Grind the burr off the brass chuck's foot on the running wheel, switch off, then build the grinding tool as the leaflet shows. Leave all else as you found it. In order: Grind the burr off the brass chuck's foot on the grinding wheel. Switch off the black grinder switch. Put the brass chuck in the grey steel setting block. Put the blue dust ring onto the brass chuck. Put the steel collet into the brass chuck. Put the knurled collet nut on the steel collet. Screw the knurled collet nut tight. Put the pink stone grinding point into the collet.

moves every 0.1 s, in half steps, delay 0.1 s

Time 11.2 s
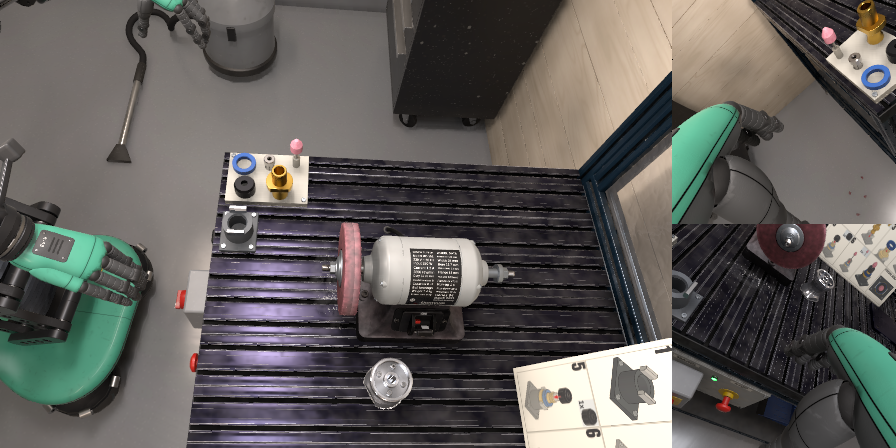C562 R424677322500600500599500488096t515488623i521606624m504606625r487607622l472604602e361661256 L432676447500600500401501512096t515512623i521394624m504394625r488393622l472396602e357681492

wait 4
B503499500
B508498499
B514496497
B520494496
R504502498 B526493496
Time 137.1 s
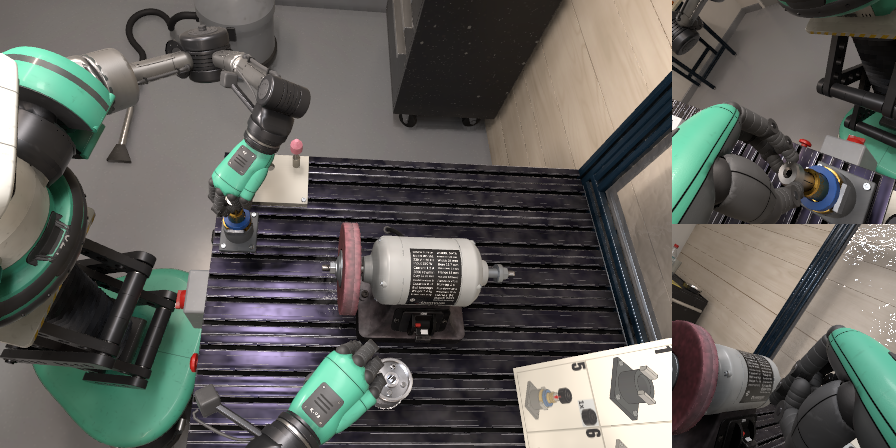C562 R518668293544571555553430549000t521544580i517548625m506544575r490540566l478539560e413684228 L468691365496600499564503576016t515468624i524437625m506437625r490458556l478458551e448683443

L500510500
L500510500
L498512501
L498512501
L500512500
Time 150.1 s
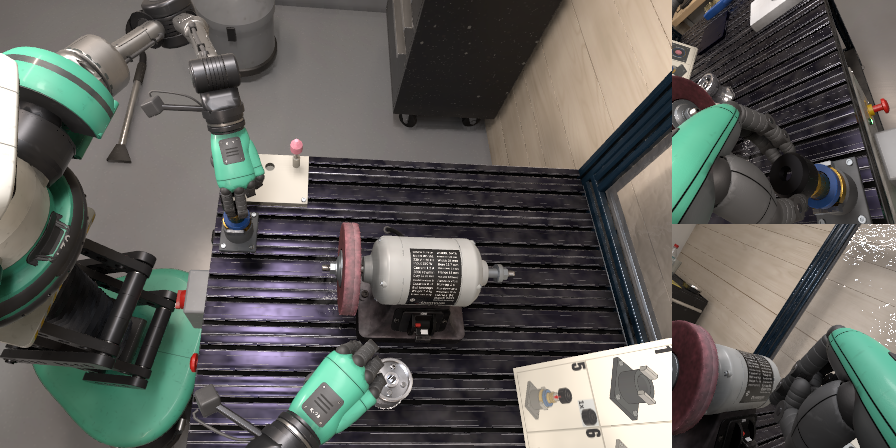C562 R518668293544571555553430549000t521544580i517548625m506544575r490540566l478539560e413684228 L467691365500600500469500595035t515478624i524428626m506428625r490457556l478458551e430676459

L500510500
L500510500
L500510500
L498512500
L498512500
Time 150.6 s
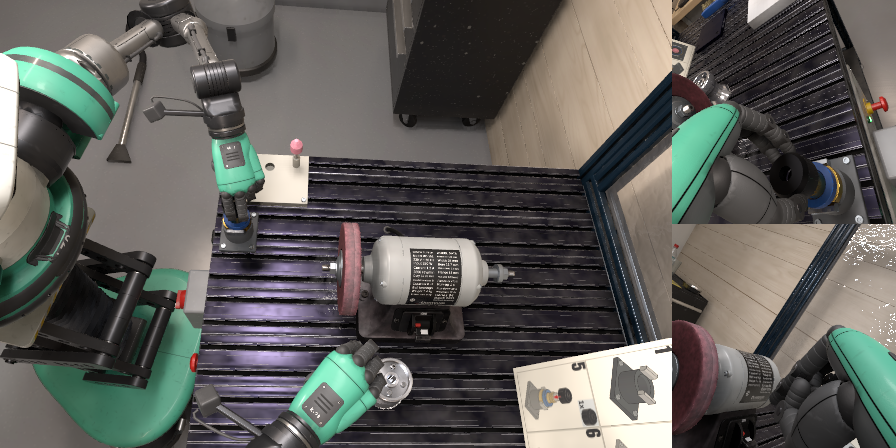C562 R518668293544571555553430549000t521544580i517548625m506544575r490540566l478539560e413684228 L467694365500600500469500595035t515478624i524428626m506428625r490457556l478458551e429676460

L500510500
L500510500
L500512500
L498510500
L500498500
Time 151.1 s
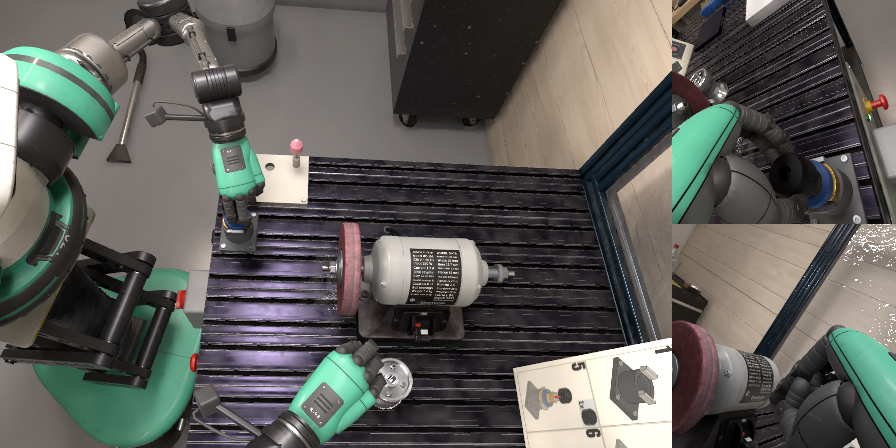C562 R518668293544571555553430549000t521544580i517548625m506544575r490540566l478539560e413684228 L467696365500600500469500595035t515478624i524428625m506428625r490457556l478458551e428676460

hold
hold
hold
hold
hold
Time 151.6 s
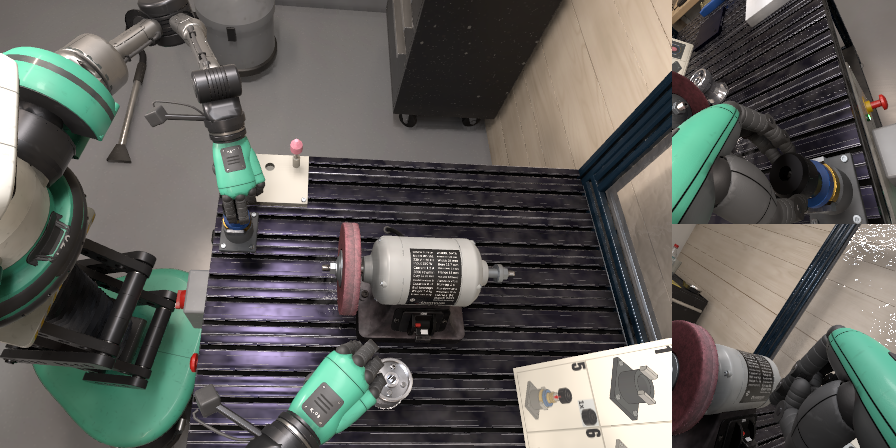C562 R518668293544571555553430549000t521544580i517548625m506544575r490540566l478539560e413684228 L467696365500600500469500595035t515478624i523428626m506428625r490457556l478458550e428676460

hold
L498500500500546500500
L498500500500590500500
L500500500500616502500
L500500500500618502500
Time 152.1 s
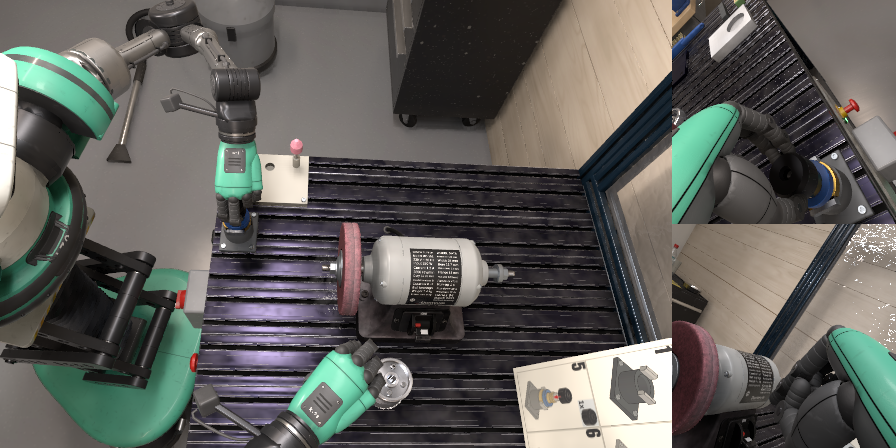C562 R518668293544571554553430549000t521544580i517548625m506544575r490540566l478539560e413684228 L467696365500600500508500600035t515478624i523428626m506428625r490457556l478458550e433680457

L500500500500620500500
L500500500500612500500e571506424
L500500500500574500500
hold
hold
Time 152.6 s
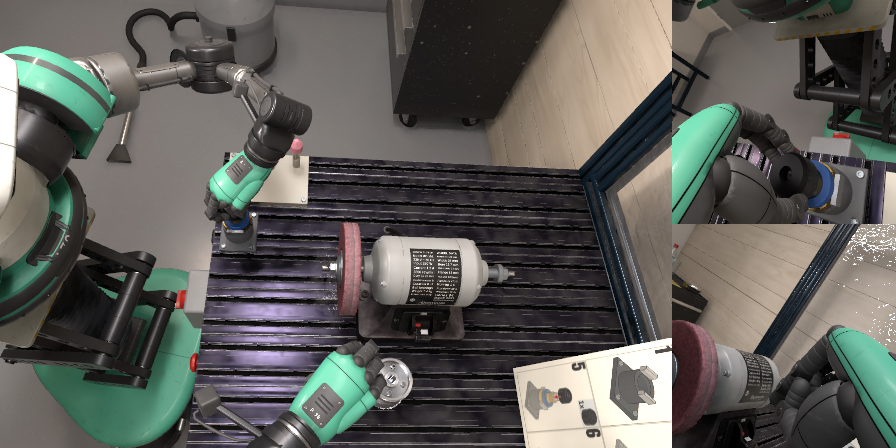C562 R518668293544571555553430549000t521544580i517548625m506544575r490540566l478539560e413684228 L467696365500600500580500561035t515478624i523428626m506429625r490457556l478458550e450687439

hold
hold
hold
Lt500486497i500507499m500507498
Lt500497500i500502500m500502500e501490506
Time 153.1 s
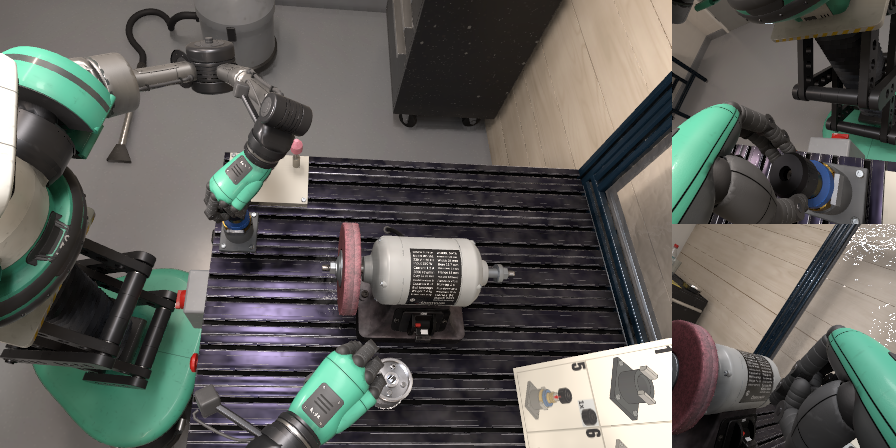C562 R518668293544571555553430549000t521544580i517548625m506544575r490540566l478539560e413684228 L467696365500600500579500561035t515478624i523428626m506428625r490457556l478458550e451687438

Lt500501500i500499500m500499500
Lt500501500i499499500m500499500
Lt500502500i500498500m500498500
Lt500502500i500498500m500498500
Lt500507500i500493500m500493500r500501502l500501501
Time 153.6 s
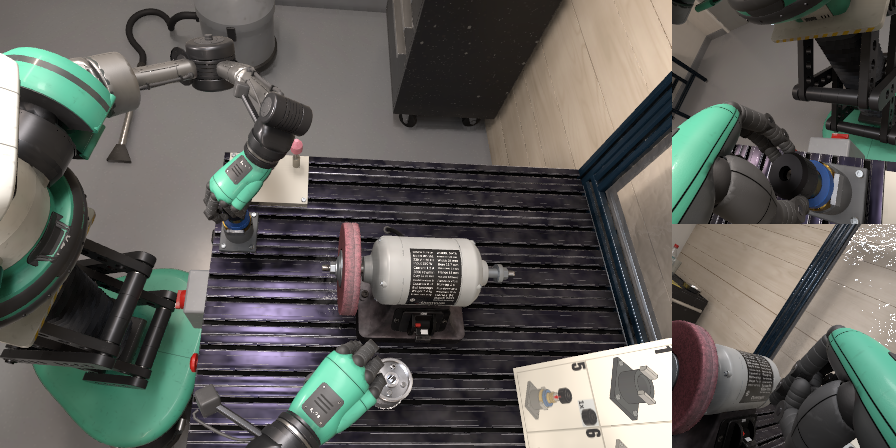C562 R518668293544571555553430549000t521544580i517548625m506544575r490540566l478539560e414684228 L467696365500600500579500561040t515481624i524425626m506426626r490457556l478458550e451686439

Lt500507500m500492500r500504503l501503503
Lm500494500r500501505l500502504
Lt500502500r500501504l501502504
Lr500500507l501500505
hold
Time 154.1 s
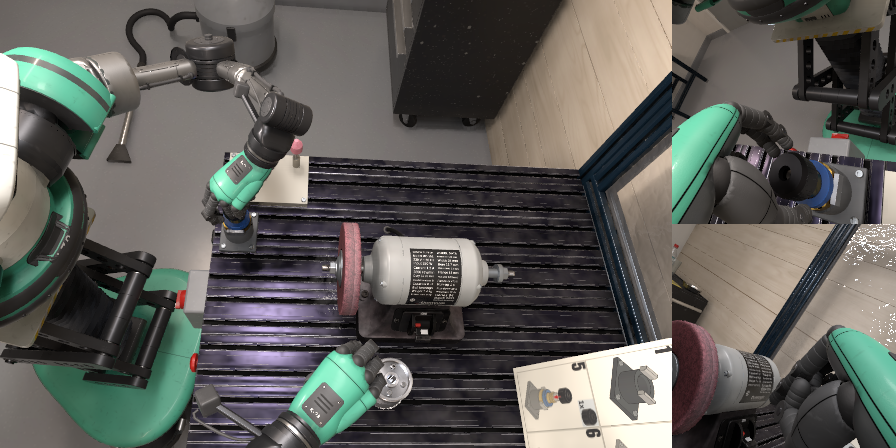C562 R518668293544571555553430549000t521544580i517548625m506544575r490540566l478539560e414684228 L467696365500600500579500561054t515488624i523419626m506418626r490459561l478461555e451686439

L495500497l500500503e499492504
L482506488l500500502e499486506
L476508478r500500501
L486506470500496500500
L496502462500494500500
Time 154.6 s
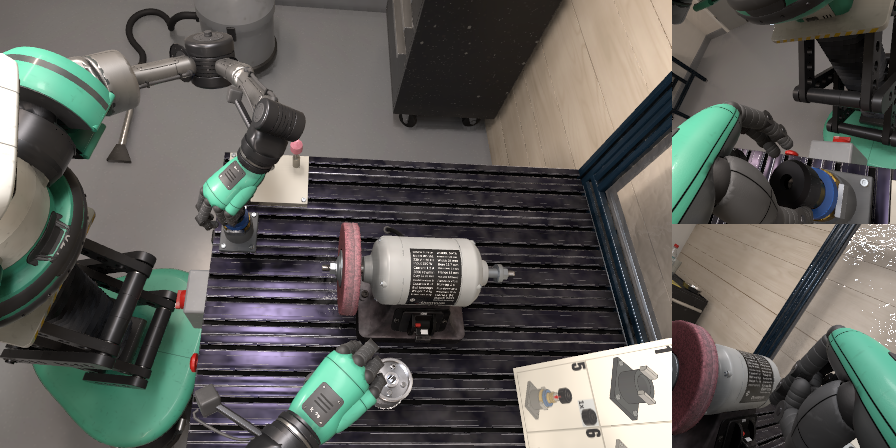C562 R518668293544571555553430549000t521544580i517548625m506544575r490540566l478539560e413684228 L464697363500600500579500561058t515492625i523419626m506418626r490460566l479461559e450684440

L493502459500492500500t499494500
L480500463500492500500t499491500
L467500474500492500500t501488500
L461498489498492500500t504487500
L461498509500492500500t507487500
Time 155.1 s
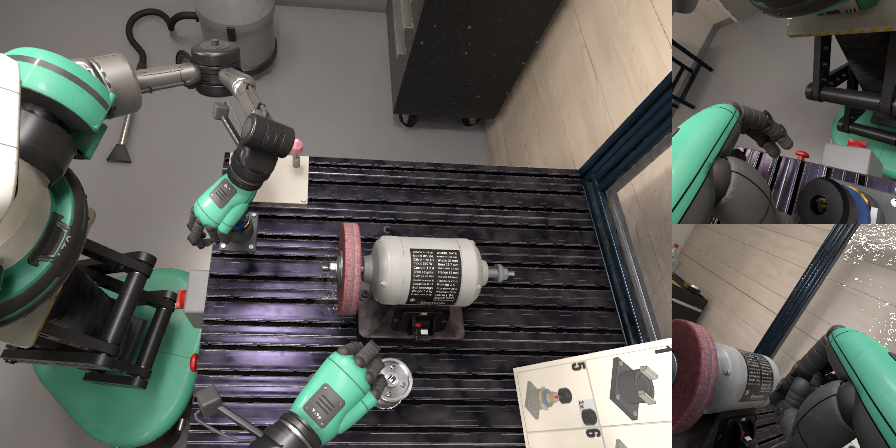C562 R518668293544571555553430549000t521544580i517548625m506544575r490540566l478539560e414684228 L461698354500600501575499566057t509491624i523419626m506418626r490460566l479461559e453685436

L469498526500490500500t508493500
L481498537500490500500t510499501
L499500541500490500500t509506501
L516502537500490502500t506508501
L531502526500490502500t502509501
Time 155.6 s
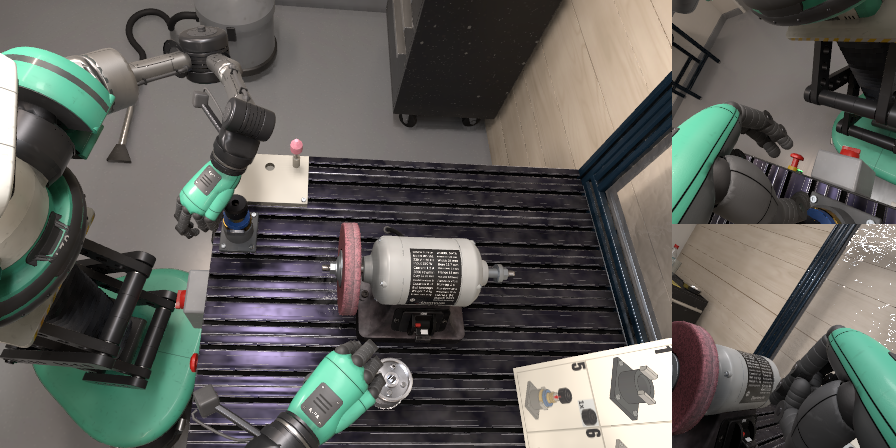C562 R517667293544571555553430549000t521544580i517548625m506544575r490540566l478539560e413684228 L456697361501600501570499571045t519478624i523419626m506418626r490460566l479461559e447684443

L540502511500490500500t498510501
L542502497500492500500t496509500
L537500480500492500500t492508500
L528500467500492500500
L514500458500492500500t489499500
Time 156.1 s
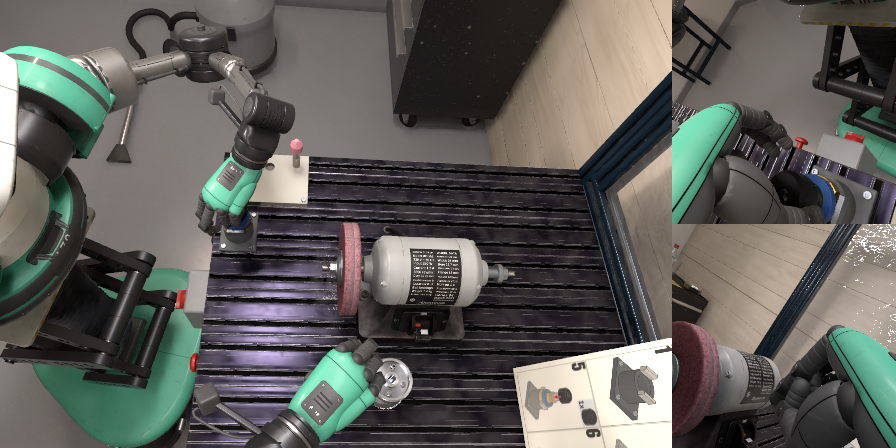C562 R518667294544571554553430549000t521544580i517548625m506544575r490540566l478539560e414684228 L465698362500600500564500577062t523495624i523419626m506418626r490460566l479461559e447684444

L495500458500494500500t490492500e517500479
L479500464500494498500t493490499
L467498476498492498500t498489500
L461498493498492500500t502489500
L463498510500492500500t506491500
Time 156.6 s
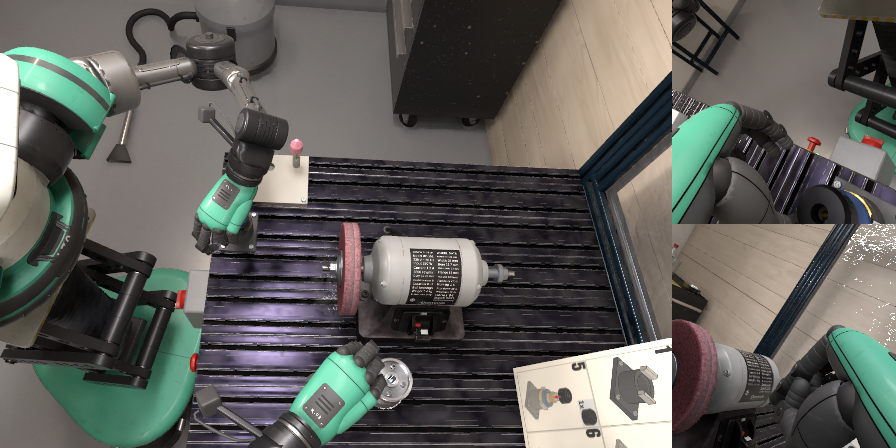C562 R518668293544571555553430549000t521544580i517548625m506544575r490540566l478539560e413684228 L462698353501600500559499581057t505491623i523419626m506418626r490460566l479461559e451685440

L470500524500490500500t511494501
L481500537500490500500t514500502e467500536
L498502543500490502500t514507502e467498536
L517504541500490502500t512512502
L534504528500490500500t505513501
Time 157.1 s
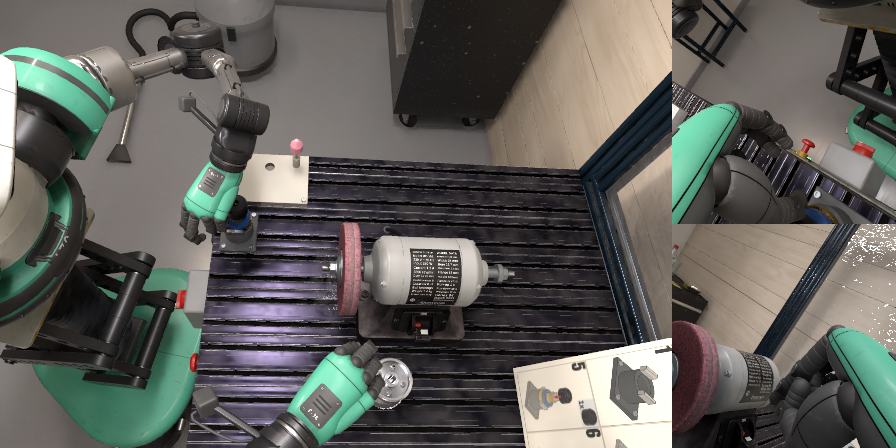C562 R517667293544571555553430549000t521544580i517548625m506544575r490540566l478539560e413684228 L458698359500600501554499584043t519477623i523419626m506418626r490460566l479461559e445684446

L542502512500490500500t500513501
L541500493500492500500t497509500
L536498479500492500500t494506500
L524498467500492500500
L511500460500492500500t492496500
